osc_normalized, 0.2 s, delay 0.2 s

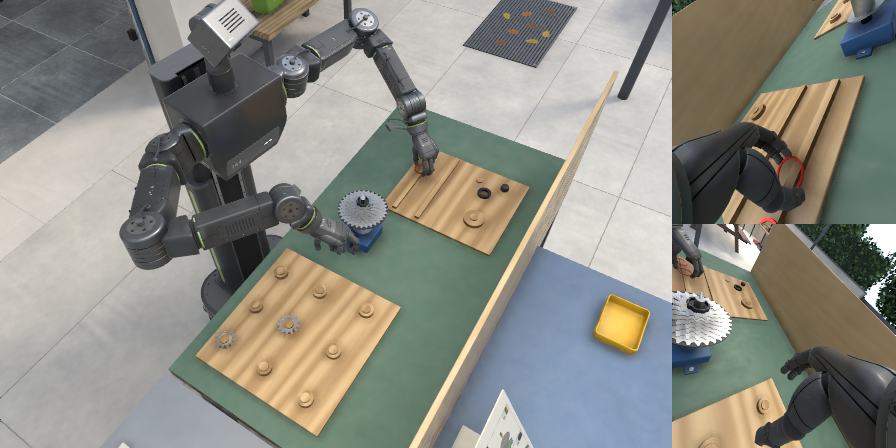R 514 -90 212, 0 0 -100, 76 65 0, 68, tips 13 -1 104, 20 79 105, 5 79 105, -8 33 56, -17 33 50. L 416 402 32, 2 0 -100, -93 36 -2, 37, tips 13 -14 104, 20 -63 105, 5 -63 105, -8 -34 51, -18 -33 47. Base. Camera 1067 -626 1259, -45 44 -78, 74 67 -4

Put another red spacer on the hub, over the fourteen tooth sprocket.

[0.000, 0.000, 0.000, 0.000, 0.000, 0.000, -0.68, 0.000, 0.000, 0.000, 0.000, 0.000, 0.000, 0.000, 0.000, 0.000, 0.000, 0.000, 0.000, 0.000, 0.000, 0.000, -0.001, 0.001, 0.009, 0.000, 0.000, 0.000, 0.46, 0.000, 0.000, 0.000, 0.000, 0.000, 0.000, 0.000, 0.000, 0.000, 0.000, 0.000, 0.000, 0.000, 0.000, 0.000, 0.000, 0.000, 0.000]
